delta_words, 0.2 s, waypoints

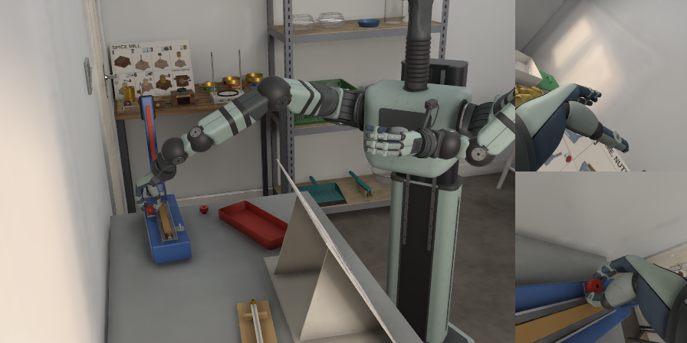R -319 674 1444, -1 100 1, -85 -1 53, 25, tips 13 20 104, 20 56 106, 5 58 105, -8 34 56. L 225 399 1191, -97 -17 19, 17 10 98, 81, tips 13 10 103, 18 -89 104, 3 -89 105, -11 -90 102. Base. Camera 755, -1 37 93, 100 4 0

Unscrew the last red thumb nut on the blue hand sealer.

R up 1 away 1 ccw 10 close 19t500510498i499493499m500496500r500500498 L right 0 tipaway 0 B500500500
